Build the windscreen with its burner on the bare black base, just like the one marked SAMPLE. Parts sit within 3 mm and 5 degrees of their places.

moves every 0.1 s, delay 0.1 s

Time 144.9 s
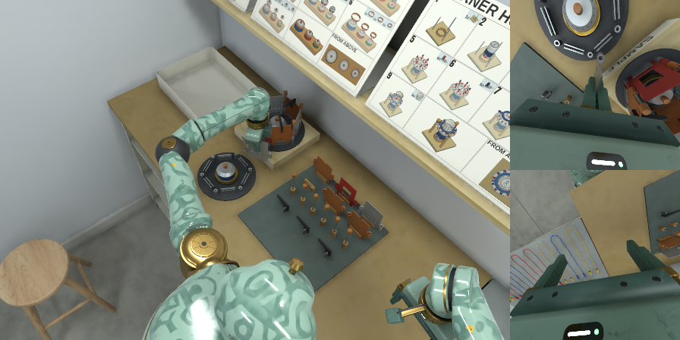C554 R581712311499600500455500589110e593666240 L500759468501600500527500596002e444706422

L453504519500481501500
L454506519500482501500
L462509516501485500500e489501495
L471513512501488500500e492503497
L483515507500493500500
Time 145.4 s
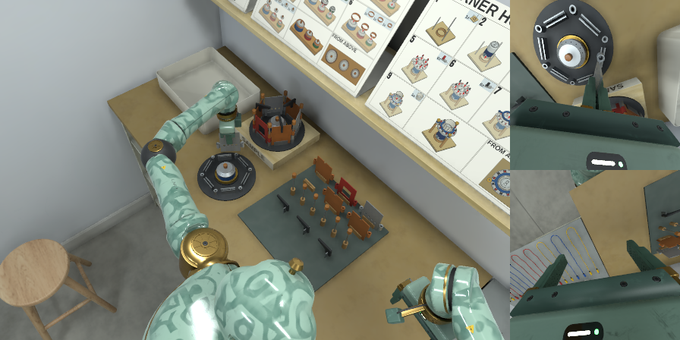C554 R581712311499600500455500589110e593666240 L477762478501600500495500600002e436705418

L492515503500497500500
L498510500
hold
hold
hold
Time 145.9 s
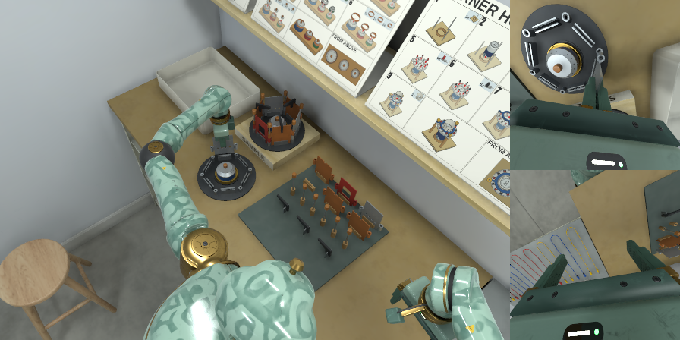C554 R581712311499600500455500589110e593666240 L473768480501600500488500599002e436706418

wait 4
L500504499
L499507499
L499507500
L499505500
L500505499
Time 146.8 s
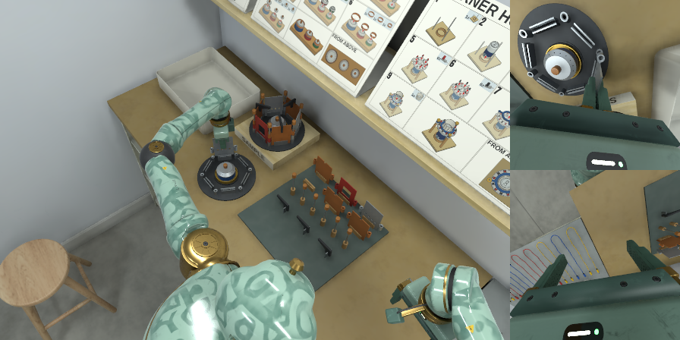C554 R581712311499600500455500589110e593666240 L472770480501600500488500599002e436706418

L500506499
L500508500
L500509500
L500508500
L500507499
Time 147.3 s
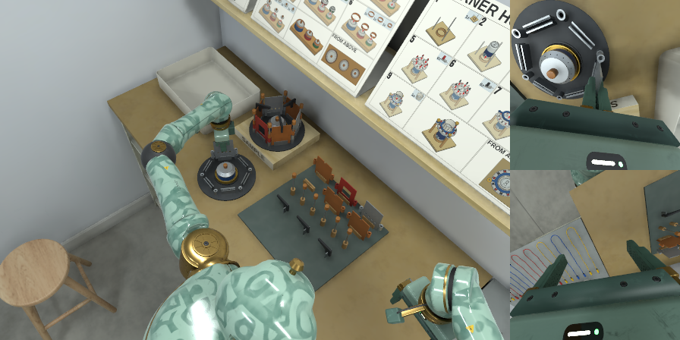C554 R581712311499600500455500589110e593666240 L473774480501600500488500599002e436706418

hold
L500501500
hold
hold
L500500500500500500518
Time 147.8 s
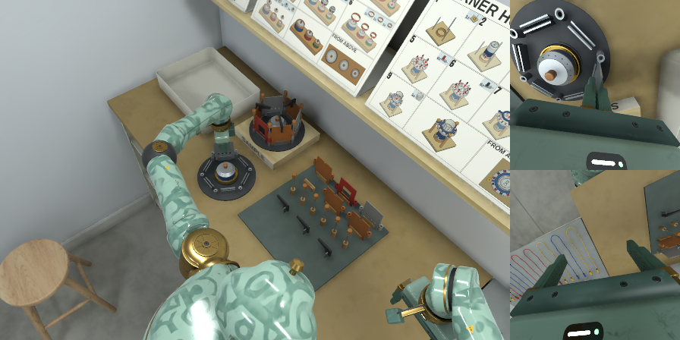C554 R581712311499600500455500589110e593666240 L473776480501600500488500599002e437706418

L500499500
hold
L500497499
L500490499
L500480500
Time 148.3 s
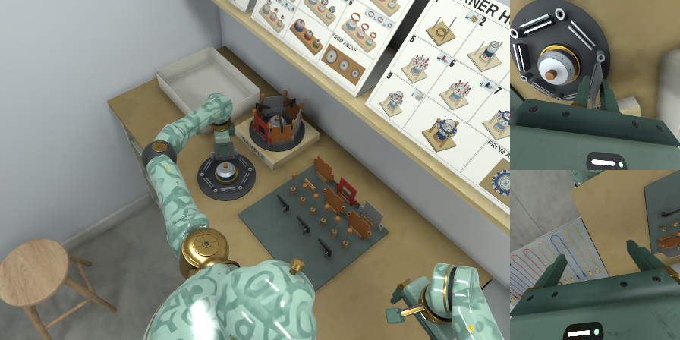C554 R581712311499600500455500589110e593666240 L473775480500600500488500599020e437706418

L500470499
L501465498500501500500
L507469496500502500500
L515476493500504501500
L528484488499508501500
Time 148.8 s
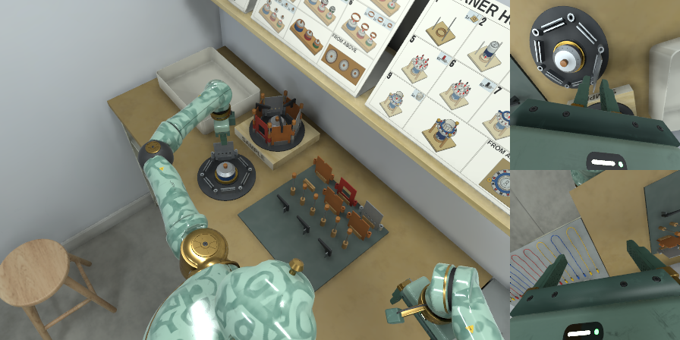C554 R581712311499600500455500589110e593666240 L475760479501600500490500600020e435705417

L538489484499511500500
L545493480500513500500
L549495478500514500503
L551497478500515500500
L552497478500515499500
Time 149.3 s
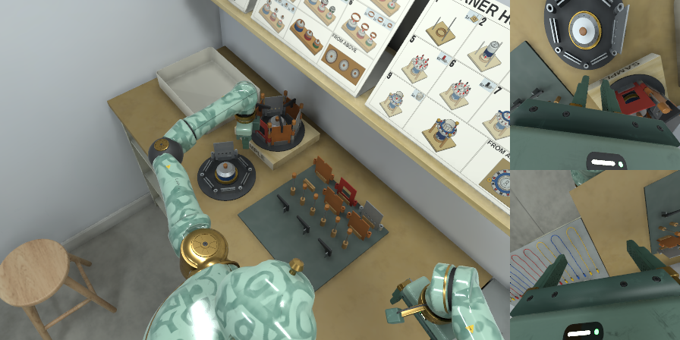C554 R581712311499600499455500589110e593666240 L496756469500600500512500599023e441705420

L551497478499515500500e528501510
L551497477499515500500e530499509
L551496477500515500500
L551497478500515499500
L551497478500515499500
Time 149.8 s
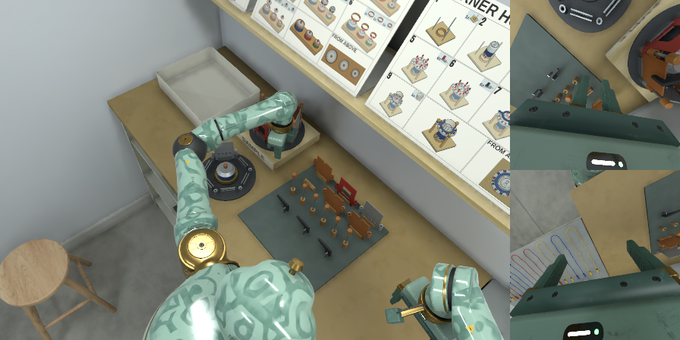C554 R581712311499600499455500589110e593666240 L523754457500600500539500592023e457706425

L551497478500515500500
L551496477500515500500
L551497478500515499500
L551497478500515499500
L550497478501514500500
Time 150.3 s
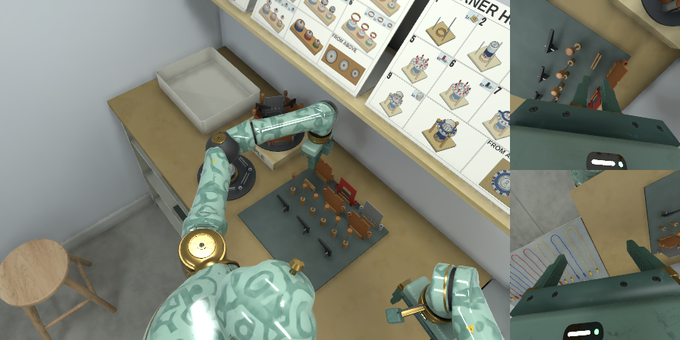C554 R581712311499600500455500589110e593666240 L550753446500600499562501578023e478707426

L549498478501514500500
L546501479500513499500
L536507483500511499500
L525512489501508499500
L514516494
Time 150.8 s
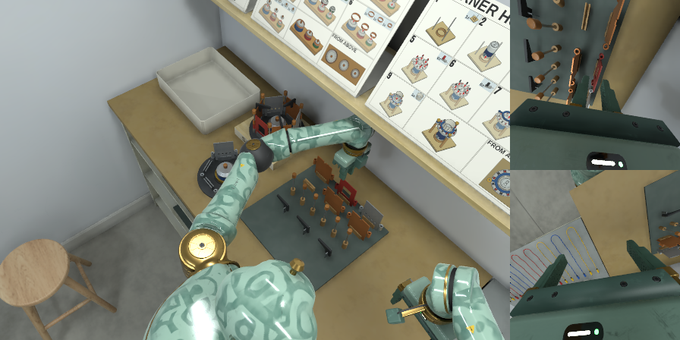C554 R581712311499600500455500589110e593666240 L573754435500600499579501562023e501708421

L506516497500502500500
L502511499
hold
hold
hold
hold
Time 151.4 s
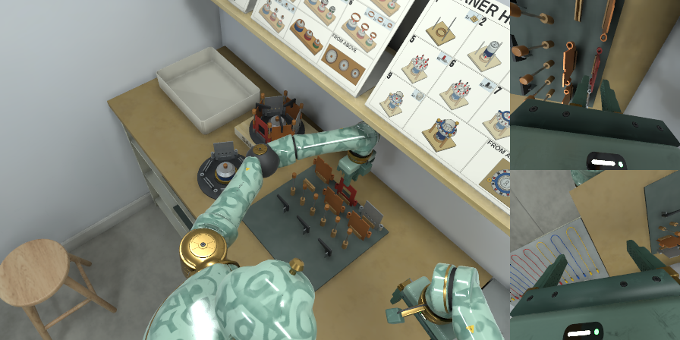C554 R581712311499600500455500589110e593666240 L576760434500600500580501560023e505711419

hold
L499500500
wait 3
L499505500
L500512500
L500519500
L500523500500500499500
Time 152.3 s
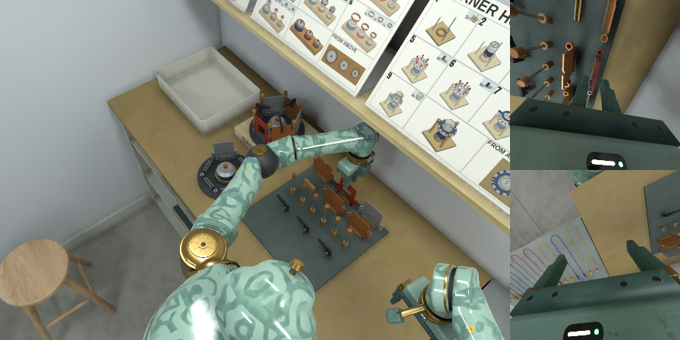C554 R581712311499600500455500589110e593666240 L576762434500600500580501560023e505712419

L499524499e498509500
L499522499e499507500
L500516500
L500511500
hold
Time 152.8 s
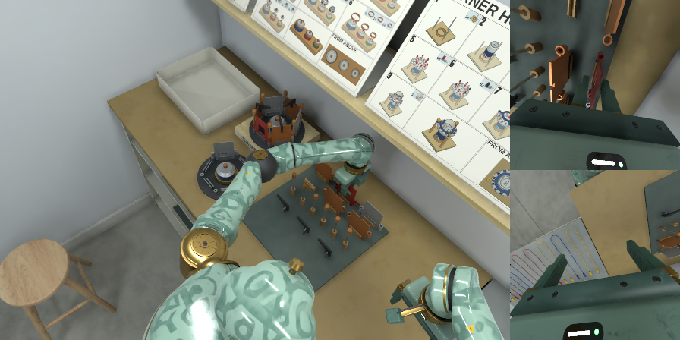C554 R581712311499600500455500589110e593666240 L576774434500600499580500560023e505717419

hold
hold
L500500500500500500477
hold
hold
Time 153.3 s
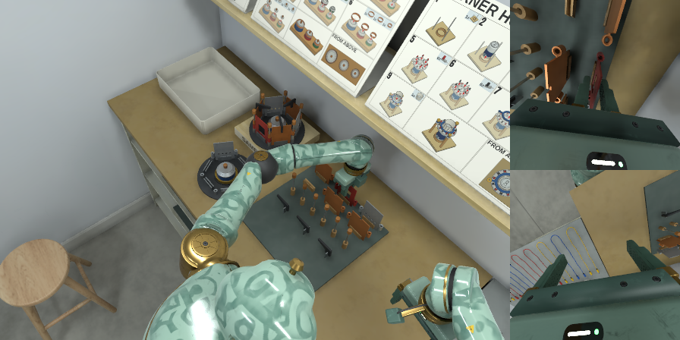C554 R581712311499600500455500589110e593666240 L576775434500600499580500560004e505717418

L499499499
hold
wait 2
L500498500
L500496500
L500490500
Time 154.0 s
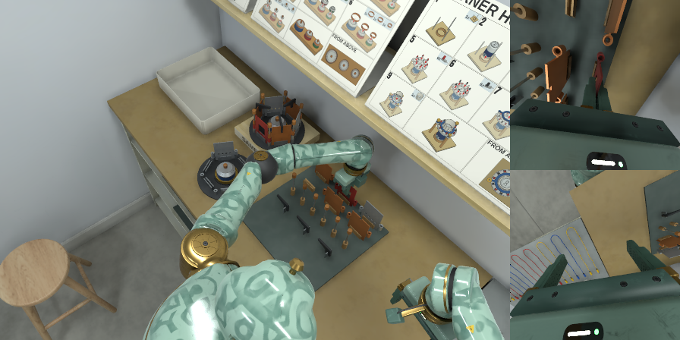C554 R581712311499600500455500589110e593666240 L576775434500600499580500560002e505717418

L499481500
L497467500
L494456500
L487455501
L480459502
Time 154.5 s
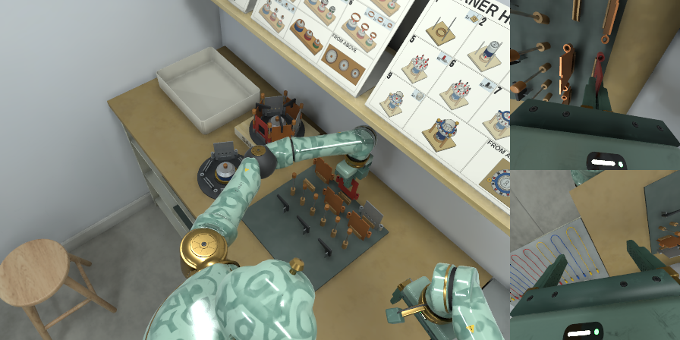C554 R581712311499600500455500589110e593666240 L575762434501600500580500560002e503712420

L470465504
L462469505
L455475506
L450481506
L447487506
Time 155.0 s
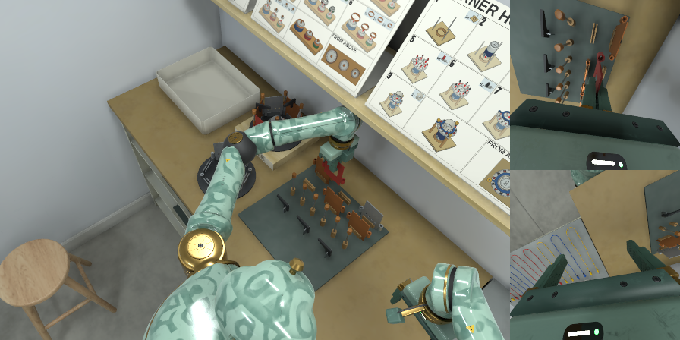C554 R581712311499600500455500589110e593666240 L559745437501600500580499560002e488704425

L446492507
L445496507
L445499507
L445502506
L446505506
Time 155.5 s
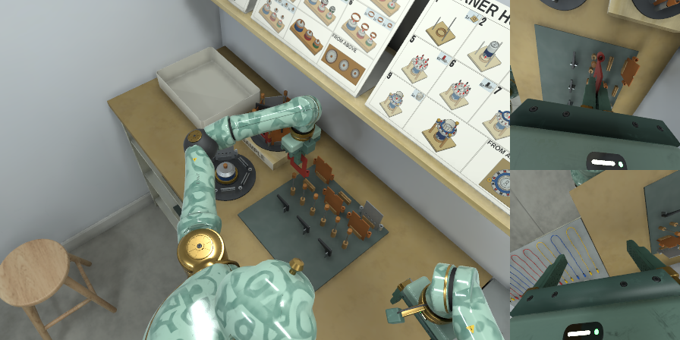C554 R581712311499600500455500589110e593666240 L531741441501600500580499560002e462703426

L446507507
L446508507
L446509507
L446510506
L447511506e461504477
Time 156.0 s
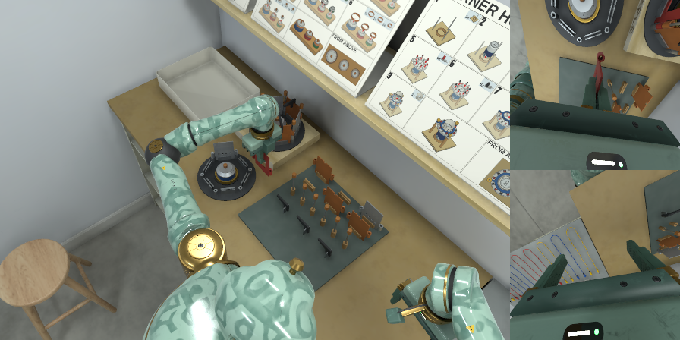C554 R581712311499600500455500589110e593666240 L504745445501600500580500560002e437704418

L448512507e465505476
L449514506e469507476
L449516506e471508475
L452519506e475511476
L456523505
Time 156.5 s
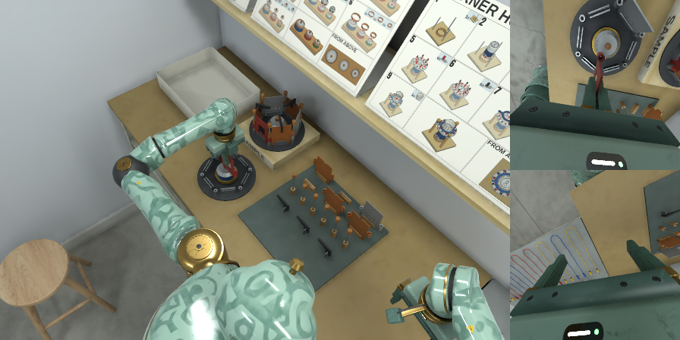C554 R581712311499600500455500589110e593666240 L476752449501600500580500559002e418707406

L466525504
L476525503
L486523501
L494519500
L498511500
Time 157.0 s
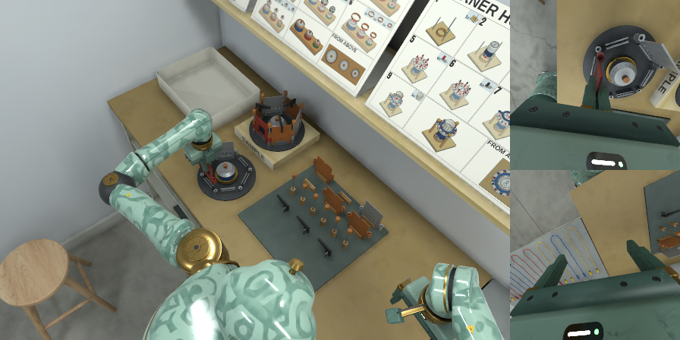C554 R581712311499600500455500589110e593666240 L460765451500600500580500559002e411713397

hold
hold
hold
hold
L500503500
L500506499e500507499
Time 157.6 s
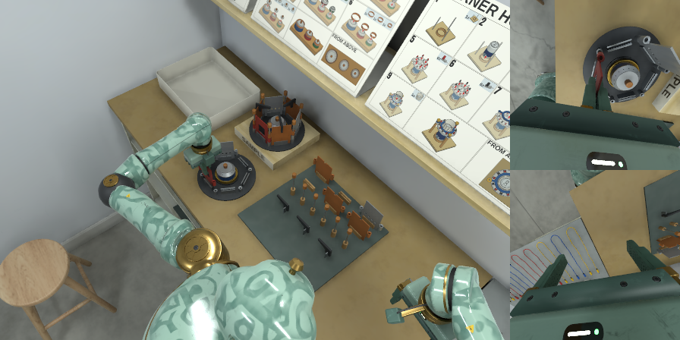C554 R581712311499600500455500589110e593666240 L460768451500600500580500560002e411713397

L500506499e500506499
L500505500
L500505500
L500506500
L500508499
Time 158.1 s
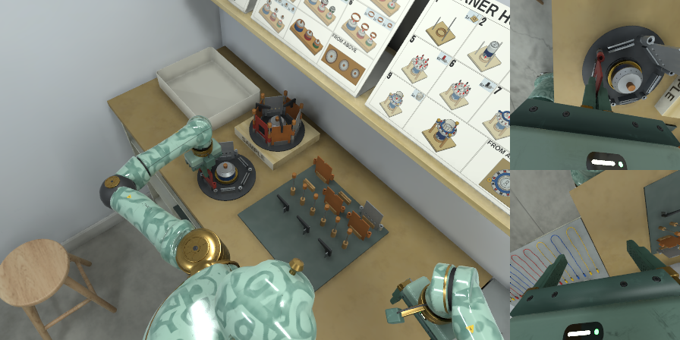C554 R581712311499600500455500589110e593666240 L460771451500600500580500559002e411715397

L500509499
L499508500
L499507500
L500504500
hold
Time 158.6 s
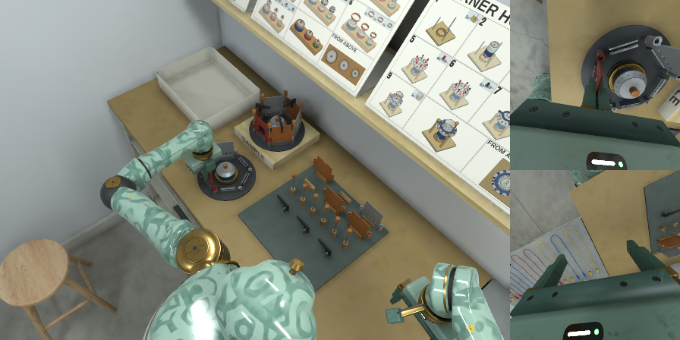C554 R581712311499600500455500589110e593666240 L460776451500600500580500560002e411716397

L500500499
hold
L500500499500500500518
hold
L500499500
hold
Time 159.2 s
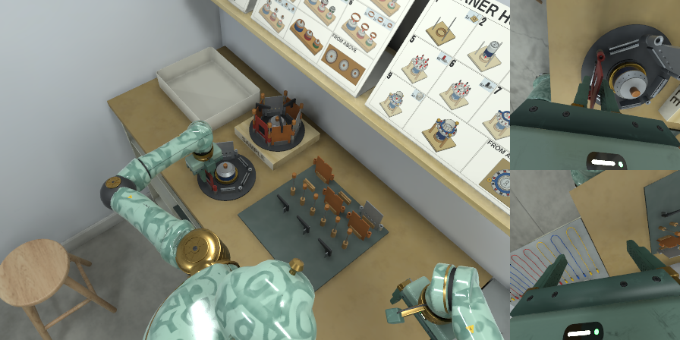C554 R581712311499600500455500589110e593666240 L460776451500600500580500560020e411716397

hold
hold
L499498500
L499490500
L500480500e499497499
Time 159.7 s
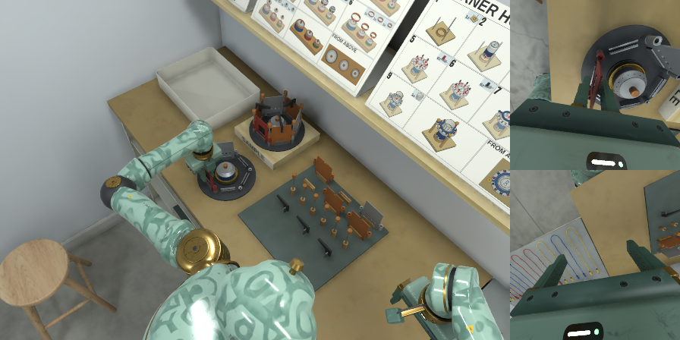C554 R581712311499600500455500589110e593666240 L460775451500600500580500560020e411716397

L501470499e500493501
Re499498500 L503465499e500490502
L509469497
L517478495
L530484492
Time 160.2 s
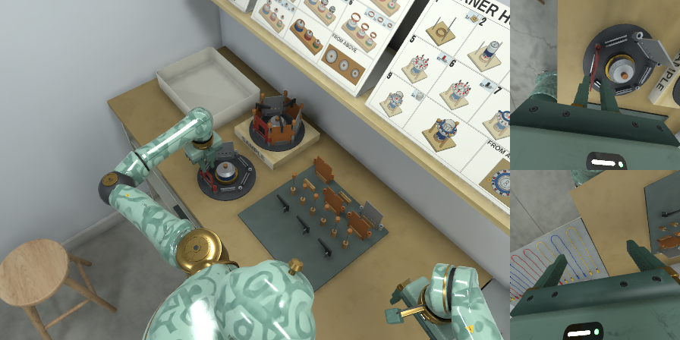C554 R581712311499600499455500589110e593665240 L463760450500600500580500560020e411712398

L540488489
L547492486
L551495485e525496524
L553497485e529498525
L553496485500500499503e532498525
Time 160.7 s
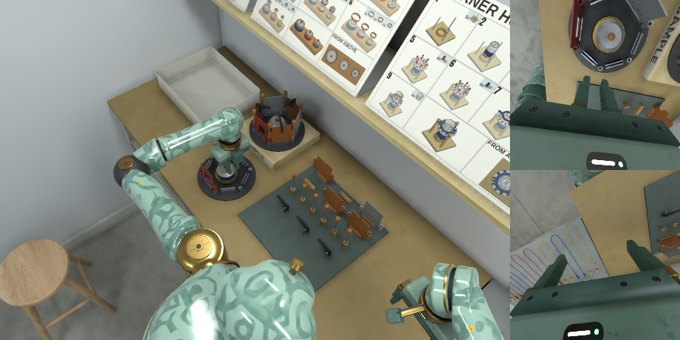C554 R581712311499600500455500589110e593665240 L486755443500600500580500560020e420707407

L553496484
L553496485
L553496485
L553496485
L553496484
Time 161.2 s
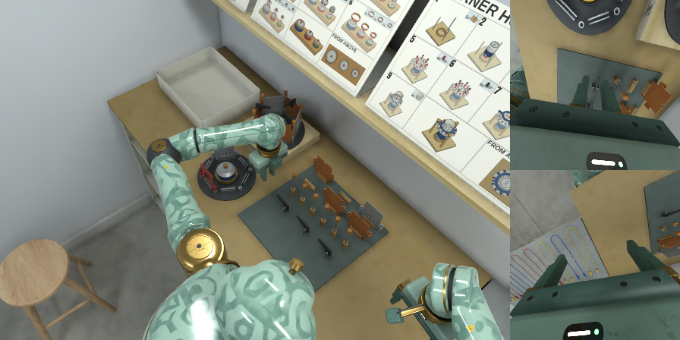C554 R581712311499600500455500589110e593665240 L513754435500600500580500560023e440705420

L553496484
L552496485
L552496485
L553497485
L553497485
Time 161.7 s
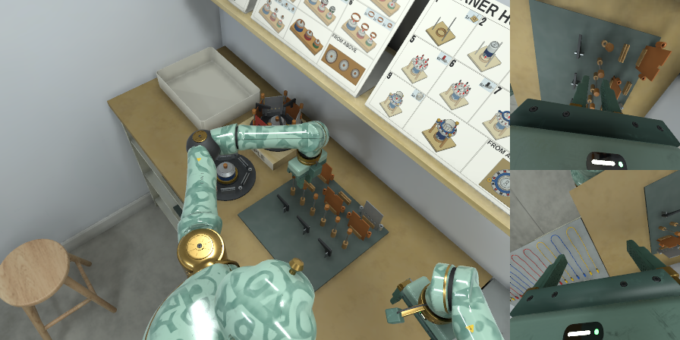C554 R581712311500600499455500589110e593665240 L541752427500600499580500560023e466704426

L553498485e552494496
L553498486
L553499486
L553501485
L553503485
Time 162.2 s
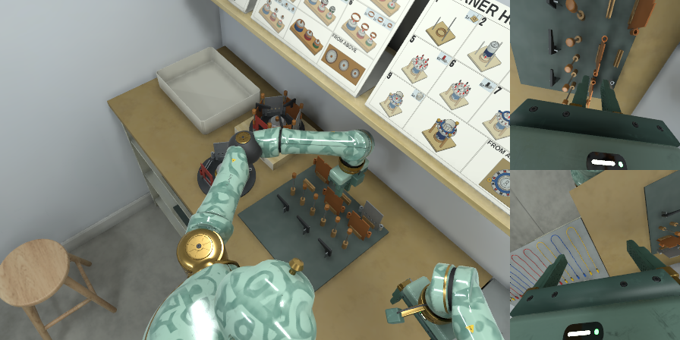C554 R581712311499600499455500589110e593665240 L569752419500600499580501560023e494702423

L550506486
L542509489
L532512492
L519513496
L508514499501500500500
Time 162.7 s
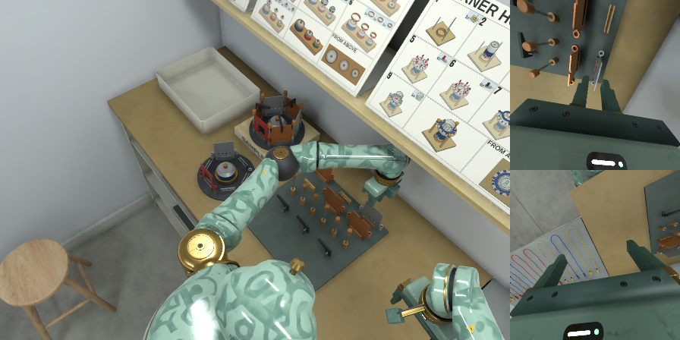C554 R581712311499600500455500589110e593665240 L591757412500600499580501560023e518704412

L502509501
L500503501
L499500501500500499500
hold
hold
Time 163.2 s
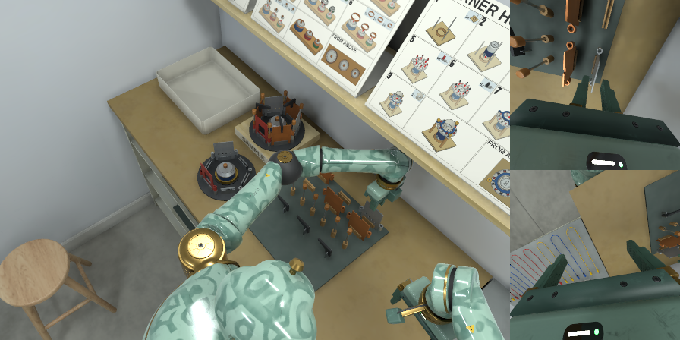C554 R581712311499600500455500589110e593665240 L593760412500600500580500560023e520707410

L500505500
L500512500
L499519500
L499523500
L499525500
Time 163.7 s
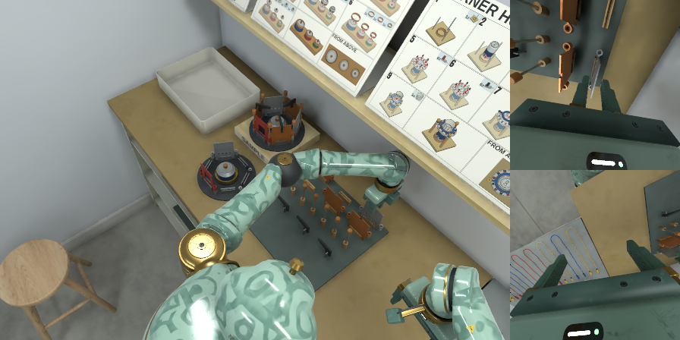C554 R581712311499600500455500589110e593665240 L592766412500600500580500560023e520709410

L500522500
L500516500
L500510499
L500505500
L499501500
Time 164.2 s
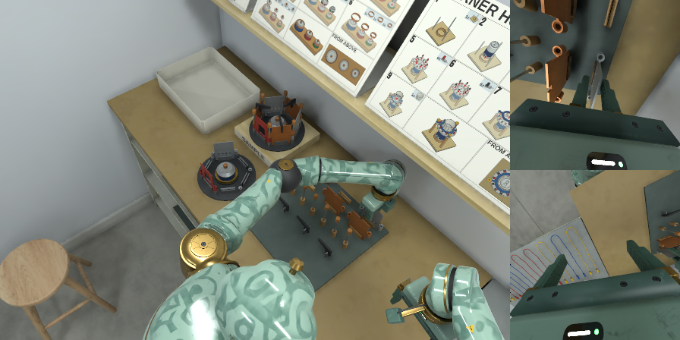C554 R581712311499600500455500589110e593665240 L593775412500600499580500560023e520715409

hold
L499499500500500500477
hold
L500499499
hold
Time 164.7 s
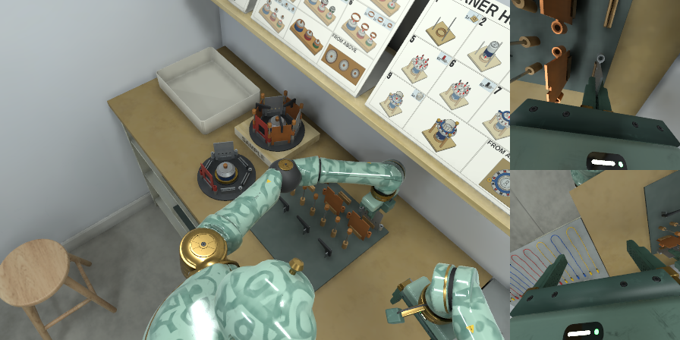C554 R581712311499600500455500589110e593665240 L592775412500600500580500560002e520715409

hold
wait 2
L500497500
L500489500
L499480500
L496468501500501500500
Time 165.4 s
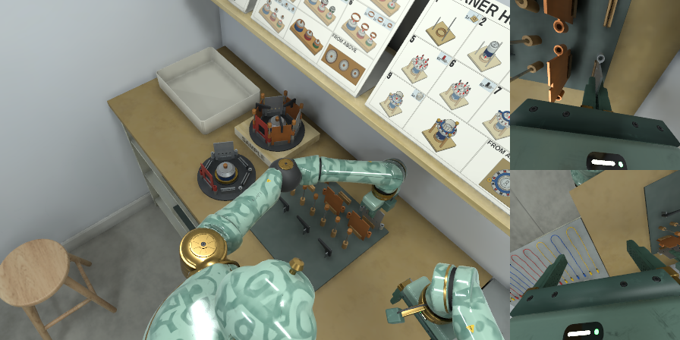C554 R581712311499600500455500589110e593665240 L593773412500600499580500560002e520714409

L491460503500503500500
L482458507500505500500
L473463511500507500500e475479517
L464468515500510500500
L457472517500513501500
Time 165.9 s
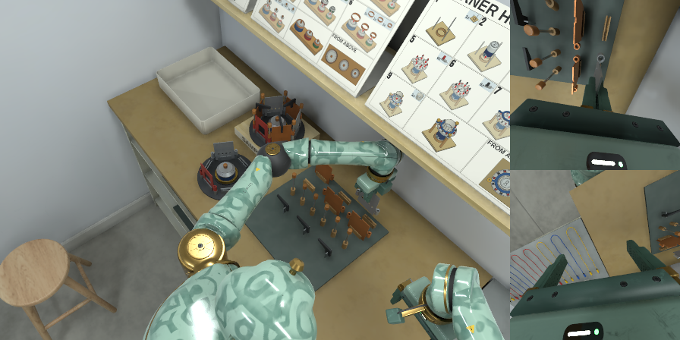C554 R581712311499600500455500589110e593665240 L584754416501600500585499553002e513705415

L452477519499514501500
L450482519499514501500
L450485520500515501500
L449487520500515501500
L448490521500515501500
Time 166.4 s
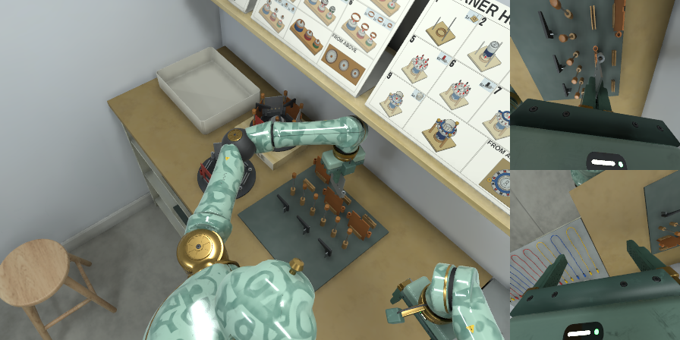C554 R581712311499600500455500589110e593665240 L560743426501600500596499529002e490701424

L448492521499515500500
L447494521499516500500
L447496521500515501500
L447499521500515501500
L448502521500515501500
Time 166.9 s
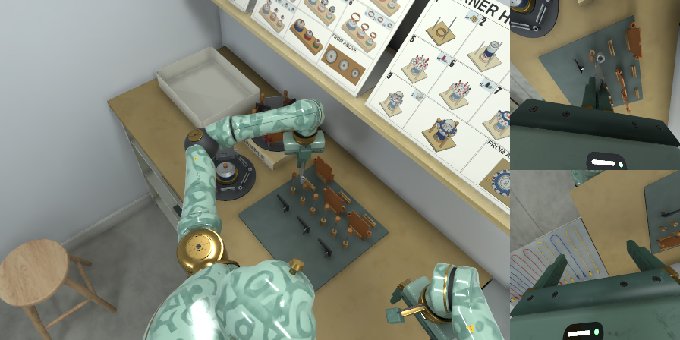C554 R581712311499600500455500589110e593665240 L533740437501600500600499503002e465702426

L448505521500516501500
L449508520500515500500
L450514520500515500500
L452519519500514501500
L458525517500512501500
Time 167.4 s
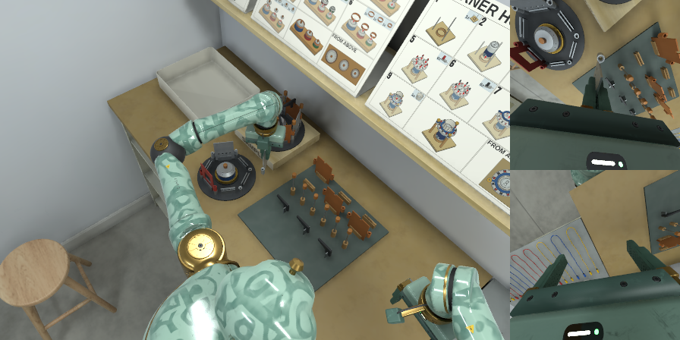C554 R581712311499600500455500589110e593665240 L507745448501600499597499475002e443705421

L465530514500510500500
L474535510501508500500
L482538507501505500500
L490533503501503500500
L496525501
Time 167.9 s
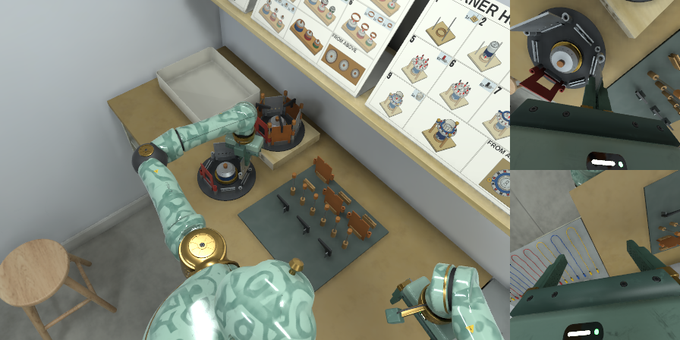C554 R581712311499600500455500589110e593665240 L492763455500600499592500461002e431705415

L499513500
L500504499
hold
hold
L500503500
L500507500e500504501
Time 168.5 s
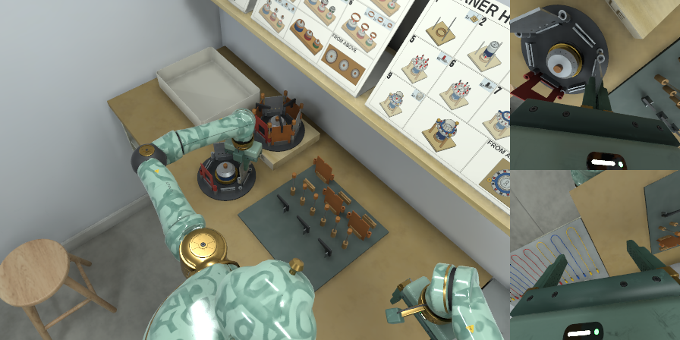C554 R581712311499600500455500589110e593665240 L492768455500600500592500460002e431705415

L500507500
L501505500
L500505499
L499506499
L499508500
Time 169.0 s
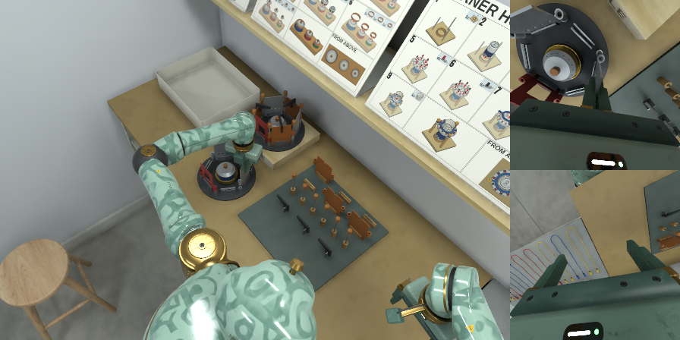C554 R581712311499600500455500589110e593665240 L492771455500600500592500460002e431706415

L500509500
L500508500
L500507500500500500500
hold
L500501499
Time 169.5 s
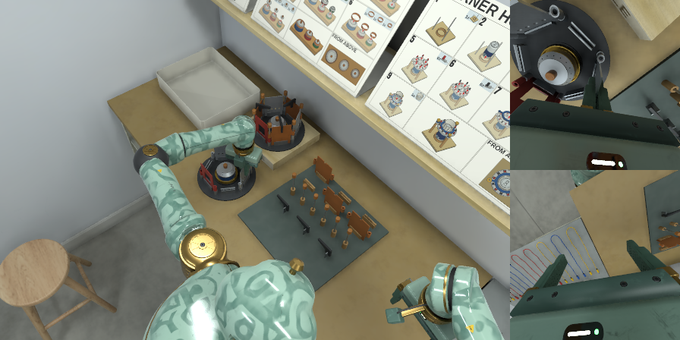C554 R581712311499600500455500589110e593665240 L492776455500600500592500461002e432707416

hold
hold
L499500500500500500518
hold
hold
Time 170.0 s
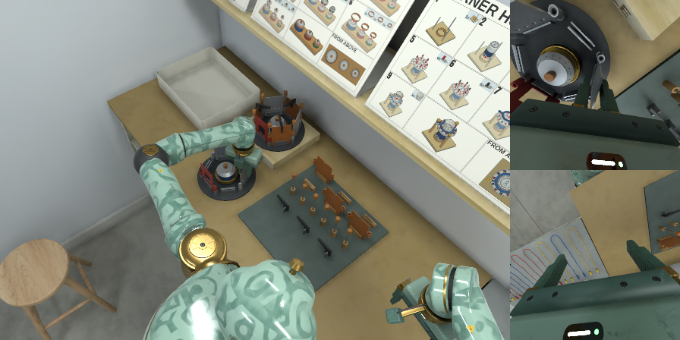C554 R581712311499600500455500589110e593665240 L492776455500600500592500460020e432707416

hold
hold
hold
L500493500
L500484500
